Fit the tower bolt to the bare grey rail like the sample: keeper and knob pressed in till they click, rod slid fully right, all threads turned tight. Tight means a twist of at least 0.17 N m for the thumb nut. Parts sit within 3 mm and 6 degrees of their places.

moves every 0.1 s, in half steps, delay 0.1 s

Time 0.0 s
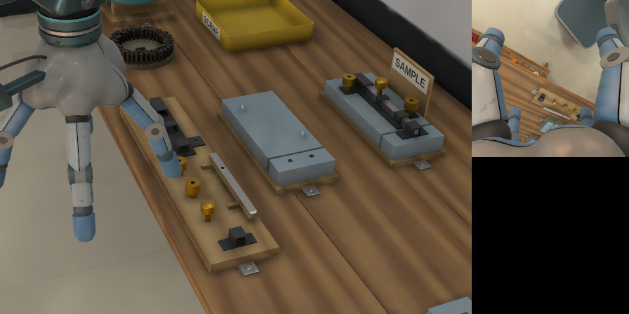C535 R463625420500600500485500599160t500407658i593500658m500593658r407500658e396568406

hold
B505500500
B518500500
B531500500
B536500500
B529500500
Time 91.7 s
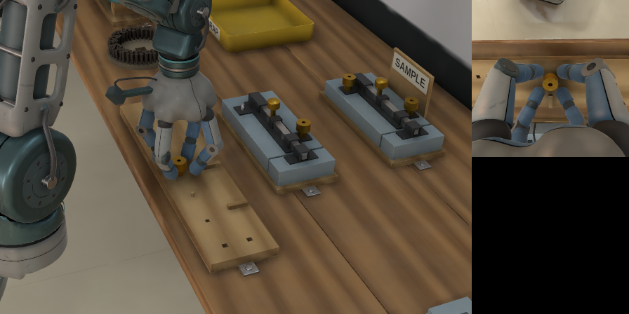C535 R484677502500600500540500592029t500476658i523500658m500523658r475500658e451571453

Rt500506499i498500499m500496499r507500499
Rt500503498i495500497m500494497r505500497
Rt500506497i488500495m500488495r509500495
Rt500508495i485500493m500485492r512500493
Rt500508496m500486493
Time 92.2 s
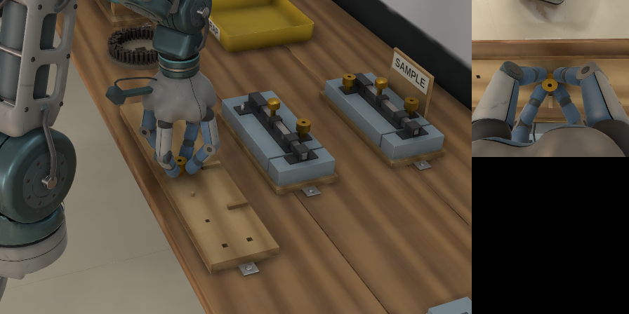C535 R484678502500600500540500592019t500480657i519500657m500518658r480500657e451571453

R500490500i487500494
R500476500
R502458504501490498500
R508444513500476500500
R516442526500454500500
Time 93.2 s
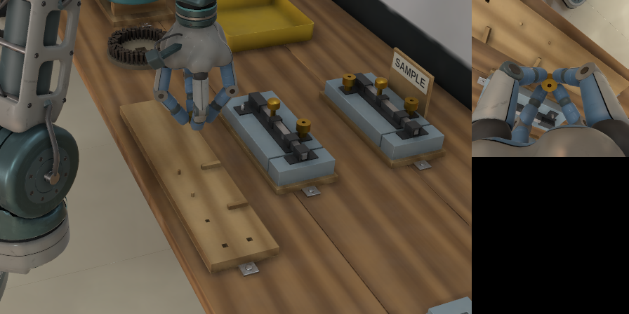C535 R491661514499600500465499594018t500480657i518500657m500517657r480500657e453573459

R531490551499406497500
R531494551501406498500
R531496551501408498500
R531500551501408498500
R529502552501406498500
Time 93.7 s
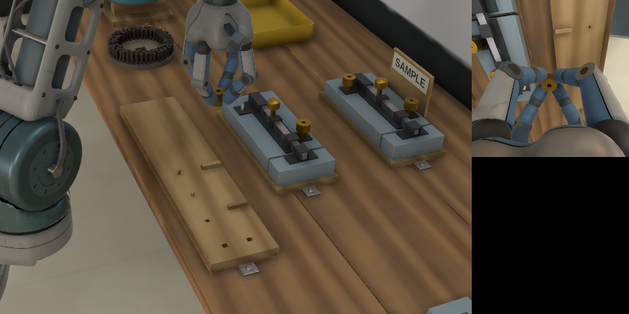C535 R500659527500600500406500534018t500480657i518500657m500517657r480500657e460578471

R529506549500406500500
R528510547500412500500
R526514543501420498500
R522518535501434498500
R516526526501452498500
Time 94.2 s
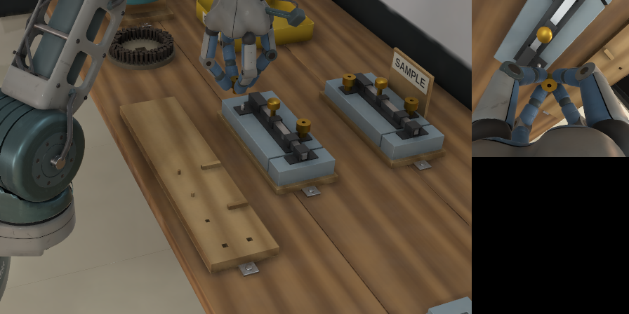C535 R507661540500600500410499456018t500480657i518500657m500517657r480500657e466586483

R510530517501472498500
R503526507503488499500
R500516500
hold
hold
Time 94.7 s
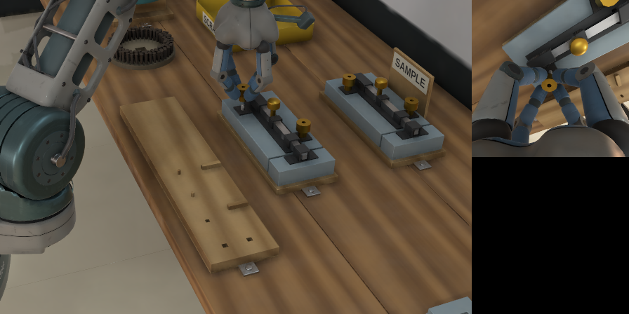C535 R509668542500600500420500440018t500480657i518500657m500517657r480500657e468588485

Rt500507497i488500495m501488494r511500495
Rm501488494
R500502500i488500494m501487494
R501504498498500499500m501487494
R501508498
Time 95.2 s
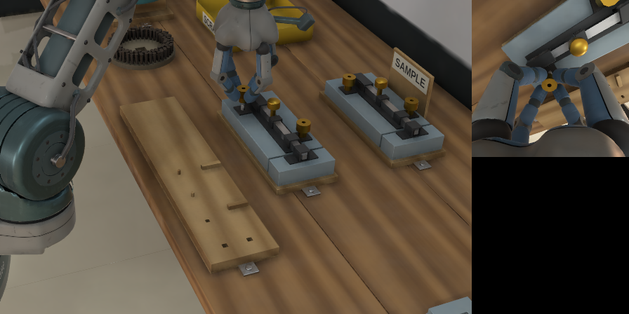C535 R509668542500600500420500440019t500480657i518500657m500518657r480500657e468588485

R500510500
R500510500
R500510500
R500508500
R500500500t500508497i486500493m501485492r514500494
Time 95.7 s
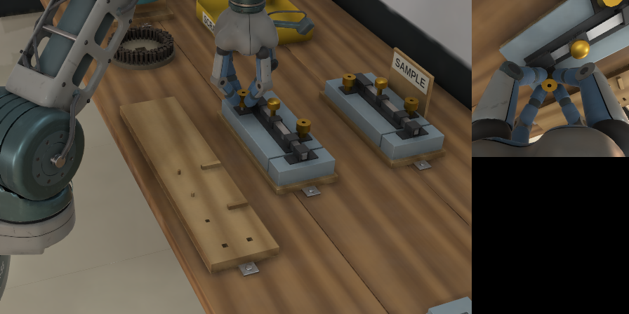C535 R510670542501600500420501441018t500480657i518500657m500518658r480500657e468589485

Rt500509496i485500492m501484491r514500493
Rm501484492
Rm501484492
Rm501485492
hold
R500498500t500507497i488500494m501487493r512500494
R500492500m501487493
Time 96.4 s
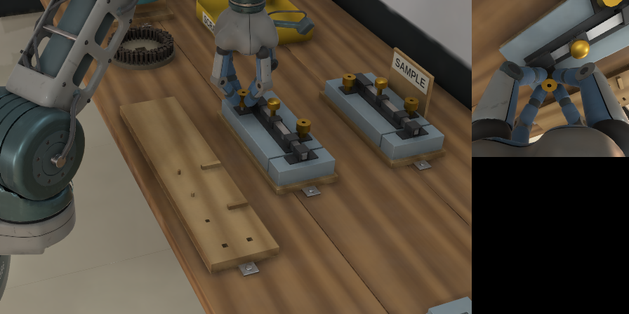C535 R509670542500600500420500441018t500480657i518500657m500518657r480500657e468589485

R500488500m501487493
Rm501487494
hold
hold
hold
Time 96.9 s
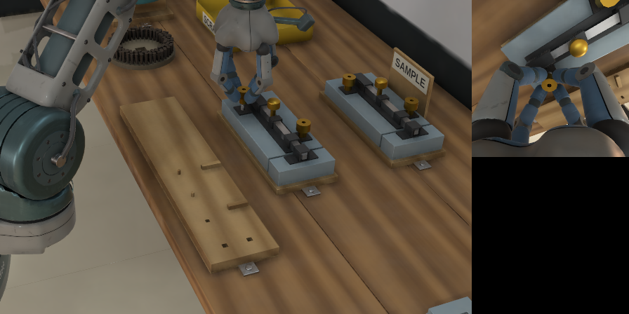C535 R509668542500600500420500441019t500480657i518500657m500518657r480500657e468588485

hold
R501502498
R501508498
R498510499
R498510499
R500508500
Ri487500494m501486493
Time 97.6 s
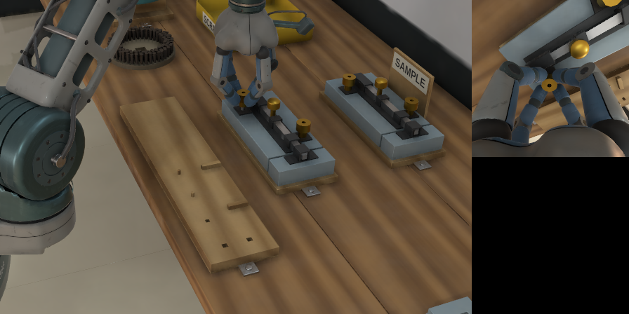C535 R509670542501600500420501441019t500480657i518500657m500518657r480500657e468589485

R500500500t500509496i484500492m501483491r515500493
Rm501483491r515500492
Rm501483491
Rm501483491
hold
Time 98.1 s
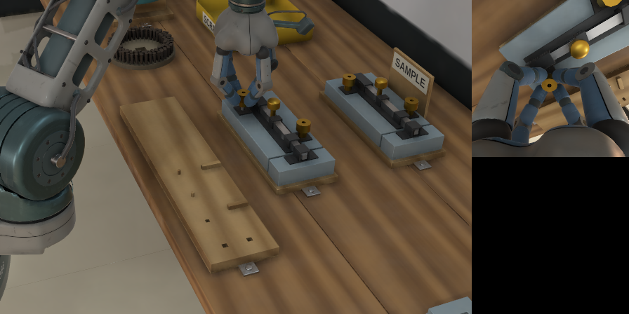C535 R509670542500600500420500441018t500480657i518500657m500518657r480500657e468589485

hold
R500494500t500507497i488500494m501487493r511500495
R500488500m501487493
Rm501487493
Rm501487494
Rm501487494
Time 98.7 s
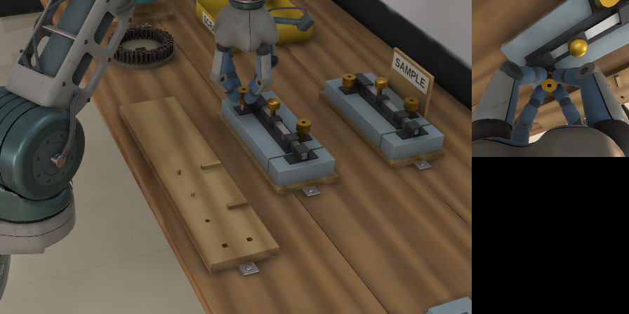C535 R509668542500600500420500441019t500480657i518500657m500518657r480500657e468588485

Rm501487494
Rm501487493
Rm501487493
R501502498m501487493
R501506498m501487494
R498510499m501487494
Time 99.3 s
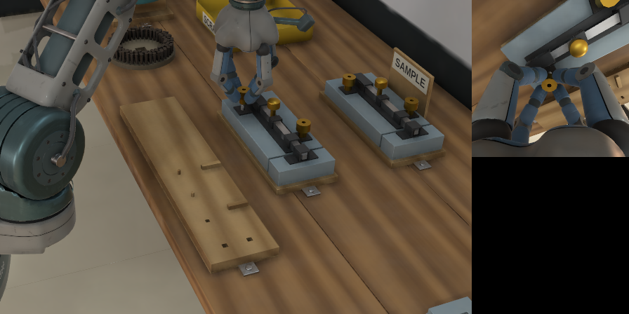C535 R510669542500600500420500441019t500480657i518500657m500518657r480500657e468588485

R498510499m501487494
R500508500m501487493
R500500500t500509496i485500492m501484491r514500493
Rm501484491
Rm501484492
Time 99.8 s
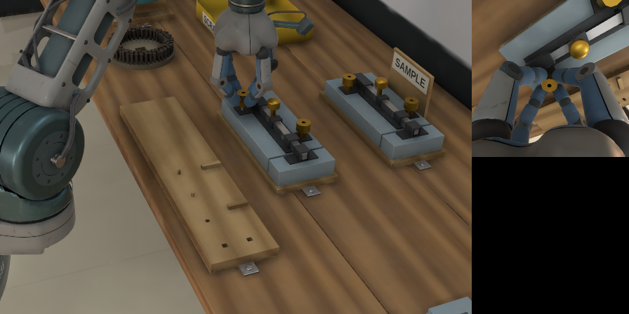C535 R509670542501600500420500441018t500480657i518500657m500518657r480500657e468588485

Rm501484492
Rm501484492
Rm501484492
R500496500t500507498i488500494m501487494r511500495
R501492498m501487494
R501488498t500507497m501487494
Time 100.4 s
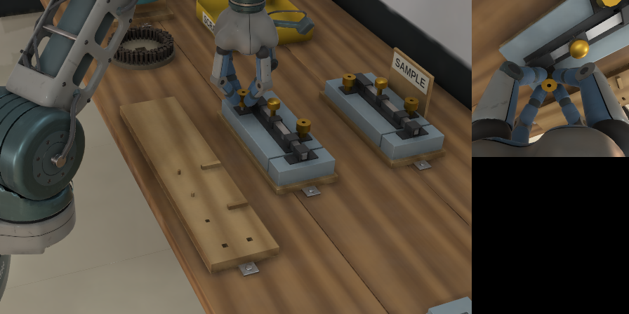C535 R510669542500600500420500441019t500480657i518500657m500518657r480500657e468588485

R500492500m501487494
Rm501487494
Rm501487494
Rm501487493
Rm501487493
Rm501487493
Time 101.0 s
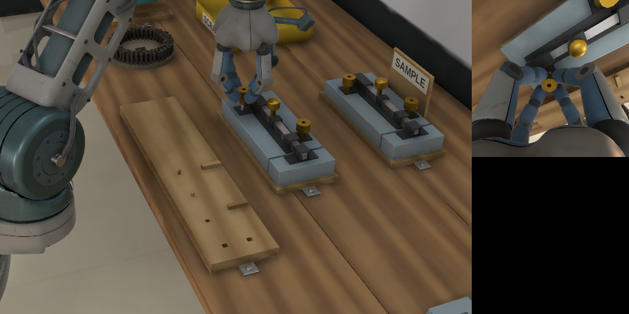C535 R510668542500600500420500441019t500480657i518500657m500518657r480500657e468588485

R500504500501500503500m501487494
R500508500m501487494
R500510500500500500500m501487494
R498510499m501487494
R498508499m501487493
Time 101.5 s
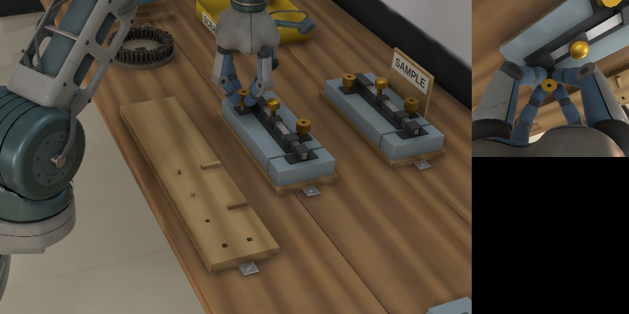C535 R510670542500600500420500440019t500480657i518500657m500518657r480500657e468589485

R500500500t500508496i486500493m501485492r513500494
Rt500509496i485500492m501484491r514500493
Rm501484492
Rm501484492
Rm501485492
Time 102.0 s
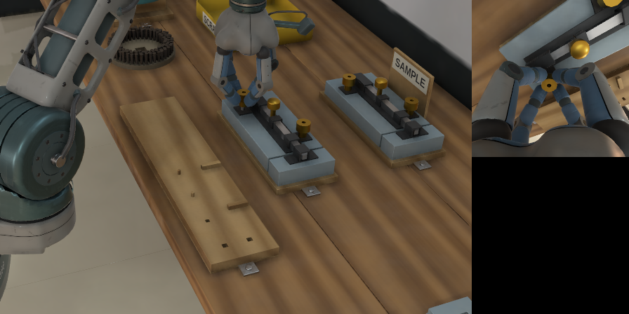C535 R510670542500600500420500440018t500480657i517500657m500517657r480500657e468589485

Rm501485492
R498498499t500507497i488500494m501487494r511500495
R498492499m501487494
R501488498m501487494
Rm501487493
R500496500
hold
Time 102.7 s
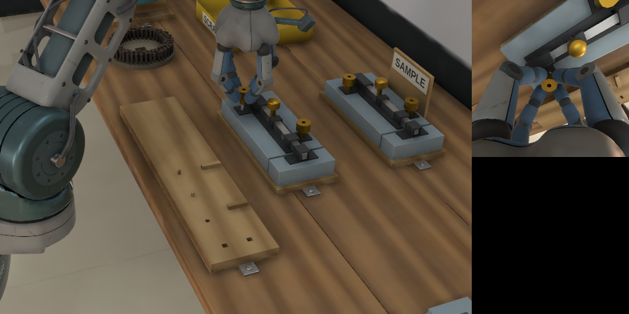C535 R510668542500600500420500440019t500480657i518500657m500518657r480500657e468588485

hold
R500502500
hold
R500504500
R500508500
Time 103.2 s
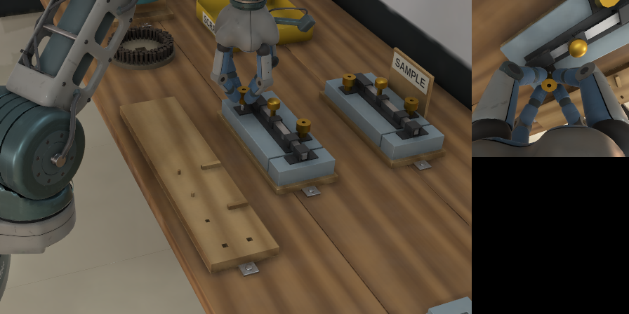C535 R509668542500600500420500440019t500480657i518500657m500518657r480500657e468588485

R500510500
R500510500
R500508500
R500500500t500509496i485500492m501484492r514500493
Ri484500492m501483491r515500493
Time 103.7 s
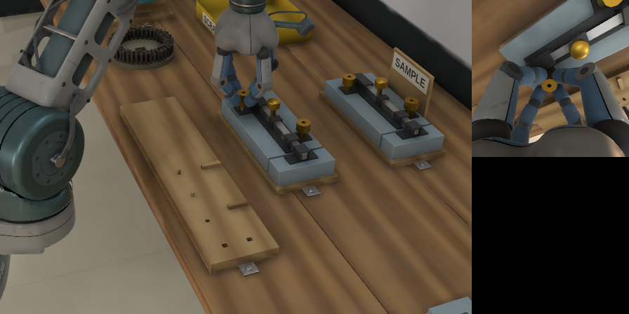C535 R510670542500600500420500440018t500480657i518500657m500518657r480500657e468588485

Rm501483491
Rm501483491
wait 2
R498494499t500507497i487500493m501486493r513500494
R498488499i488500494m501487493r512500494
R500490500m501487493
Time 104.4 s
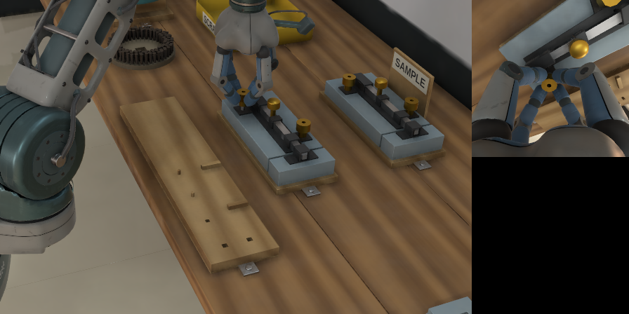C535 R509669542500600500420500440019t500480657i518500657m500518657r480500657e468588485

Rm501487494r512500495
hold
hold
hold
hold
R500502500
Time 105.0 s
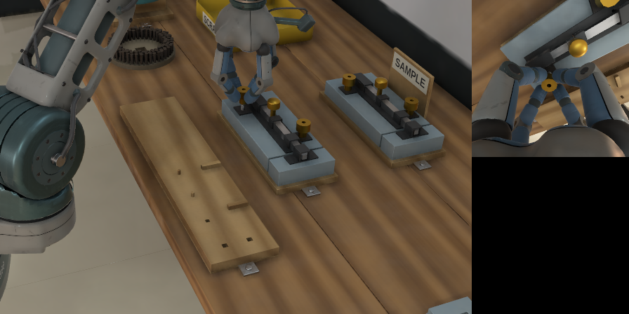C535 R509668542500600500420500440019t500480657i518500657m500518657r480500657e468588485

R500506500
R500510500
R500512500
R498510499501500498500
R500500500500500500500i486499493m501485492r514499493
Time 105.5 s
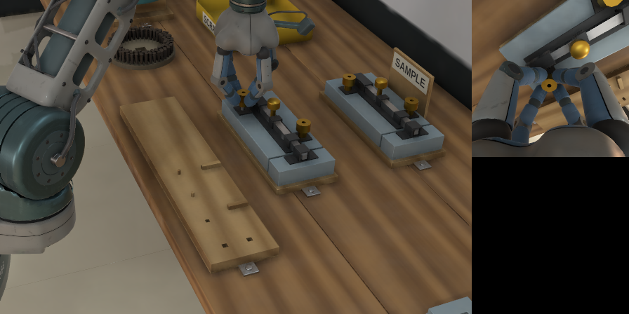C535 R509670542500600501420501440019t500480657i518500657m500518657r480500657e468588485

R500498500t500508497m501485492
Rm501485492
Rm501485492
hold
hold
R498494499t500507497i488499494m501487493r512499494
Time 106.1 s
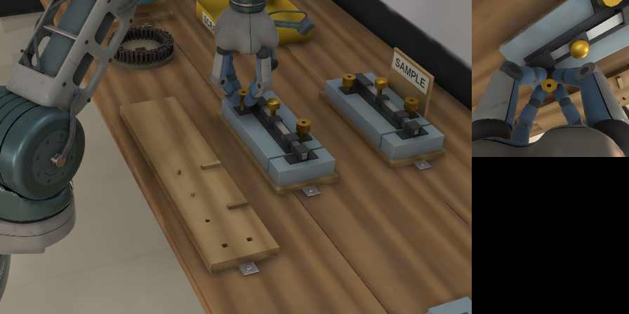C535 R509670542500600500420500440018t500480657i518500657m500517657r480500657e468588485

R498490499
R500492500
hold
hold
hold
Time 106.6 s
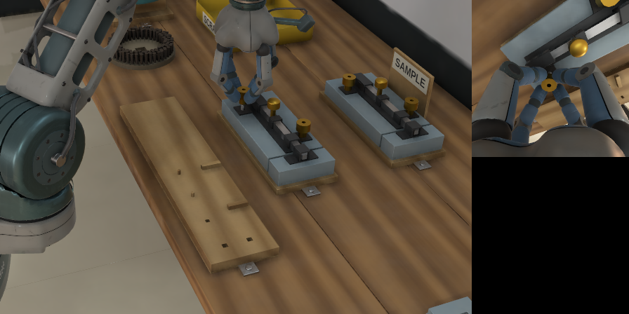C535 R509668542500600500420500440019t500480657i518500657m500517657r480500657e468588485

R500498500500546500500i488499494m501487494r512499494
R500498500500592500500
R501498498500610500500t500508497i487499494m501487494r513499494
R501500498500604500500t500509496i485499493m501485492r515499493
R500500500500566500500t500510495i483499491m501483491r516499492
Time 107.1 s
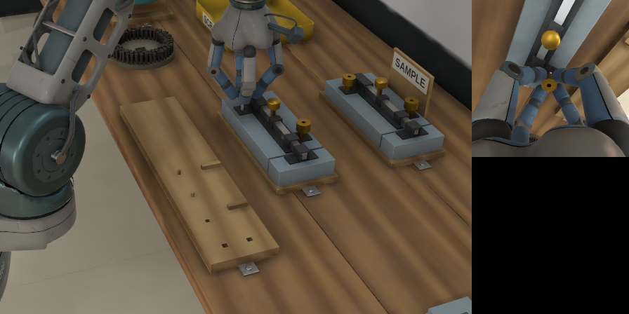C535 R510668542500600500400500508019t500480657i518500657m500518657r480500657e467587486

R498500499500524500500t500511495i482499491m501482490r517499491
Ri483499491m501482490r517499491
Rt500507497i488499494m501487494r512499495
R500500500500502500500i488499494m501488494r512499495
R499500502500512500500i488499494m501487494r512499495
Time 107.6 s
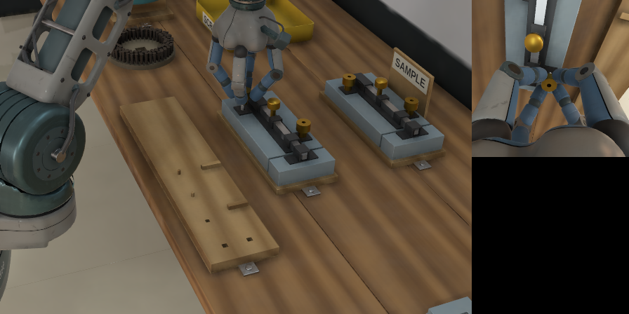C535 R509668542500600500402500520019t500480657i517500657m500518657r480500657e467586486

R498502503498520499500i488499494m501487494r512499494
R499506502498516499500
R500510500i488499494m501487493r512499494
R501510498i488499494m501487493r512499494
R498510499i488499494m501487493r512499494
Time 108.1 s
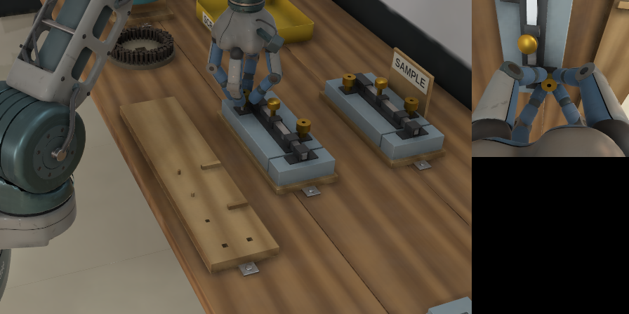C535 R509670542500600500404500530019t500480657i518500657m500518657r480500657e467587487

Ri488499494m501487494r512499494
Ri488499494m501487494r512499494
Rt500508496i486499493m501485492r514499493
Rt500509496i484499492m501483491r516499492
R500504500t500507497i487499494m501487493r513499494
R502502501t500502499i496500498m500496498r504500498
R503500502502492501500t500499500i501500500m500501500r499500500
R503490502502454501500t500498500i502500500m500502500r498500500
R503482502500414500500
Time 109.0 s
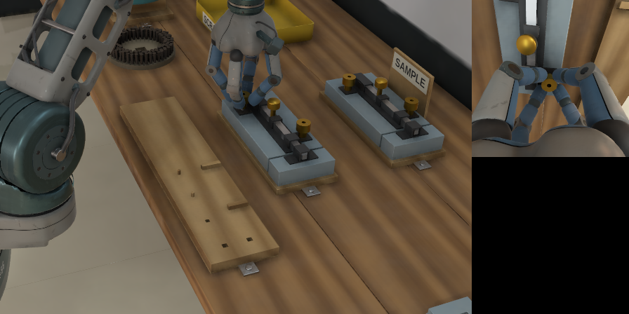C535 R509670542500600500403500524020t500480656i519500657m500519658r478500657e467587486

R501486503500392500500
R500498500500394500500
R501504498500420500500t500501500
R500504500500452500500
R499502502500478500500
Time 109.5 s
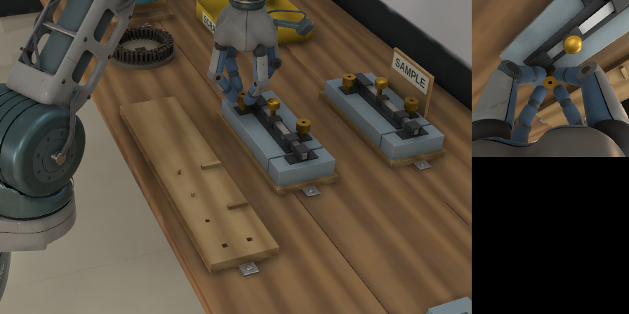C535 R510669542500600500417500445023t500479657i520500657m500520657r478500657e468588486

hold
R500500500i499500499
hold
Rt500503501i500500499r504500500
R500500500500502500500i501500500
R500500500500512500500t500499500r504500500
R500500500500550500500t500502499i498500500m500497499r502500499
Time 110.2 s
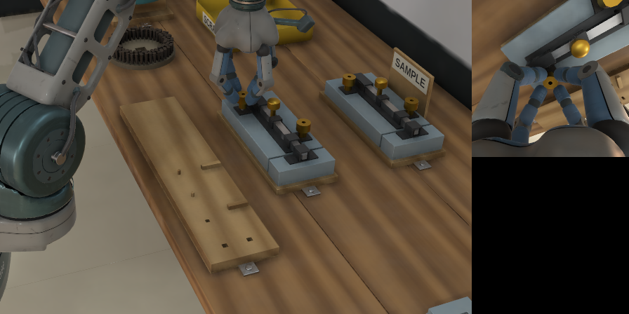C535 R509669543500600500419500441021t500480658i521500657m500521657r480500658e468588486

R500500500500588500500t500505497i493500497m500492496r506500496
R501500498500606500500t500508496i490500495m500489495r509500495
R501500498500610500500t500508497i489500495m500489495r509500496e500500500
R500500500500610500500t500508497i489500495m500488495r510500496
R500500500500610500500m500488494r510500495
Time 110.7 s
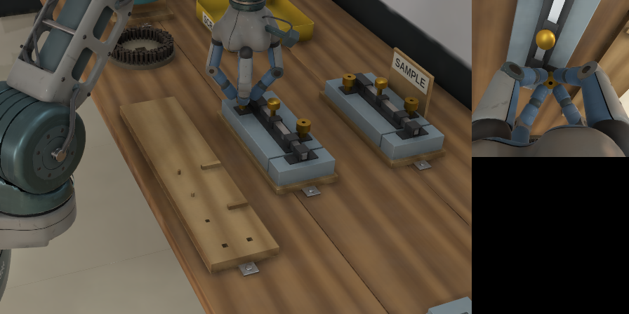C535 R510669543500600500402500521017t500482657i519500656m500518657r482500656e467587486

R500500500500610500500
R500500500500610500500r510500495
R500500500500610500500
R500500500500610500500
R500500500500610500500
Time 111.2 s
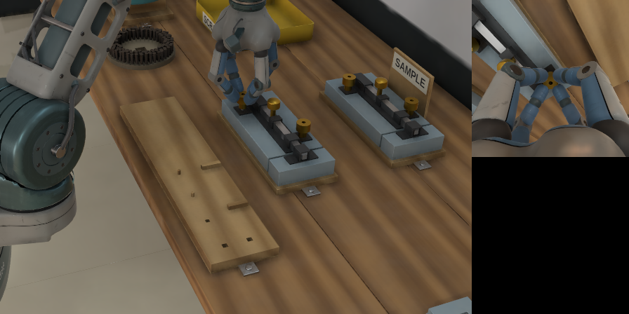C535 R510669543500600500467500594017t500482657i519500656m500518656r482500656e466585488

R500500500500610500500
R500500500500610500500
R500500500502610501500
R500498500502610501500
R500498500500610500500e499498502
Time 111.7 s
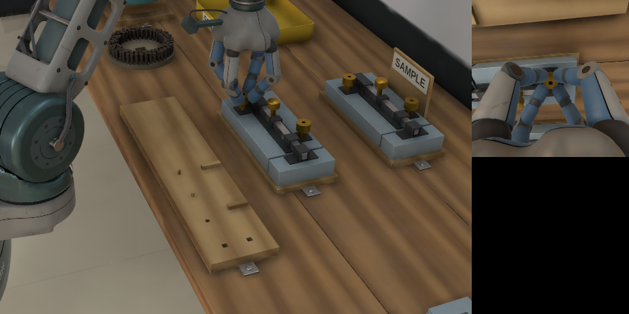C535 R510669542500600500563500578017t500482657i519500656m500518656r482500656e465583489

R499500502500612500500
R500500500500610500500
R500498500500610500500
R500498500500610500500
R500500500501610498500
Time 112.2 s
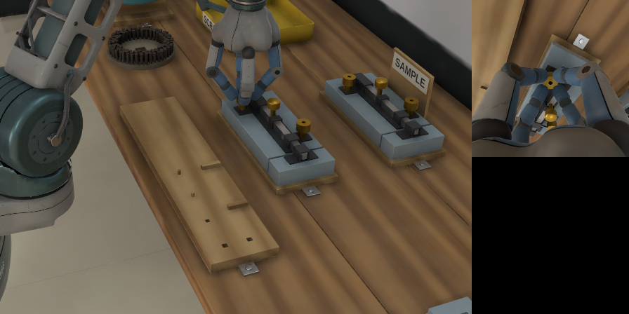C535 R509669542500600500599500487017t500482657i519500656m500518656r482500656e464582491

R500500500501610498500
R500498500500610500500
R502498501500610500500
R502498501500610500500
R500498500501610498500
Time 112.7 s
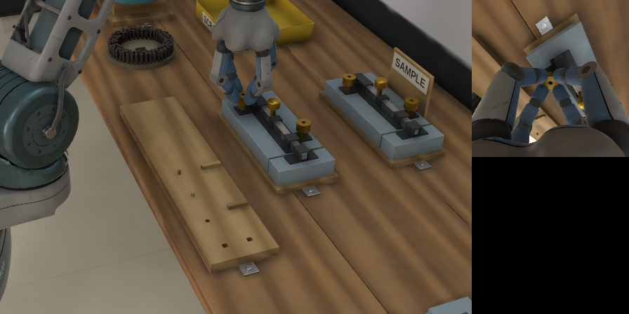C535 R509669542500600500540500409017t500482657i519500656m500518656r482500656e462581493

R500498500501612498500
R500498500500604500500
R500498500500564500500
R500498500500524500500
Rt500507497i491500496m501490496r508500497
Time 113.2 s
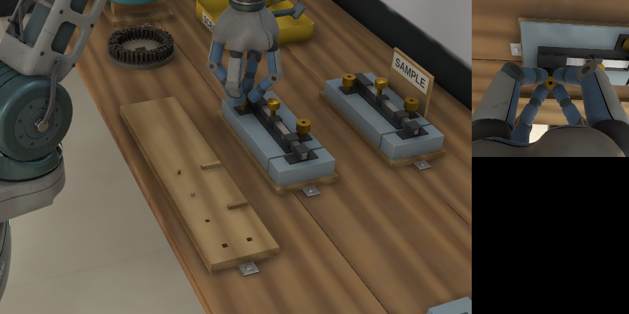C535 R509669543500600500463500407017t500482657i519500656m500518656r482500656e460580495

Rt500505498i493500497m501492497r505500498
Rt500504498i495500498m500494498r504500498
Rt500501499i498500499m500498499r502500499
Rt500499500i501500500m500501500r499500500
Rt500498500i502500500m500502500r498500500
Rm500501499
hold
R500500500500492500500i499500500
R500496500500452500500
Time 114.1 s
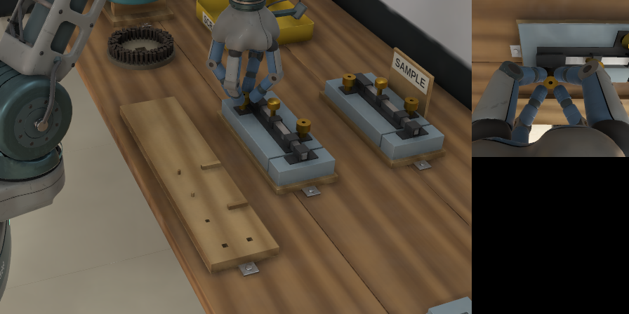C535 R509669543500600500463500407022t500479657i521500657m500521657r480500657e460580495

R500492500500408500500e509502487
R500494500500388500500r501500500e510504485
R501498498500384500500t500499500
R500500500500384500500i501500500m500501500r499500500
R500500500500384500500t500498501i502500501m500502501
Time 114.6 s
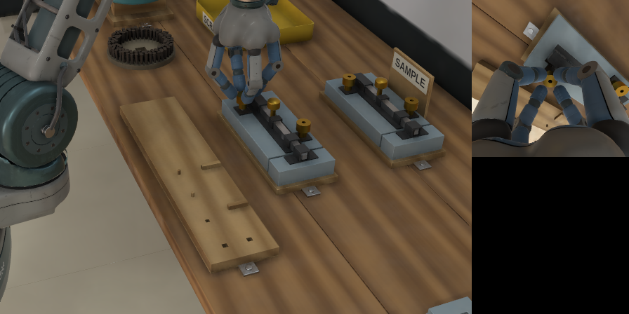C535 R509668543500600500547500412022t500479657i520500657m500521656r480500657e462581492

R501500498500384500500r498500501
R501500498500382500500r498500501
R500500500500382500500
R500500500500384500500i501500500
R500500500500384500500
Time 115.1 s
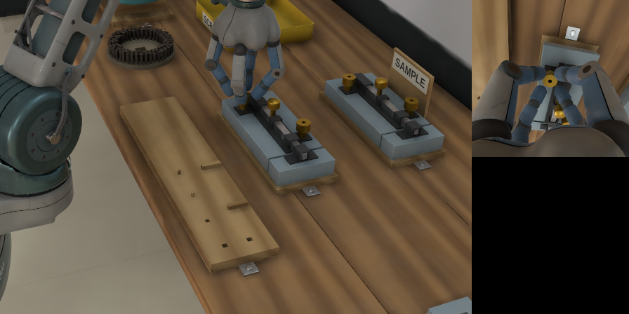C535 R510668543500600500600500501026t500477658i522500658m500522657r478500657e464582490

R498500499500384500500
R500500500500384500500
R500500500500384500500
R500500500498384499500
R500500500498384499500
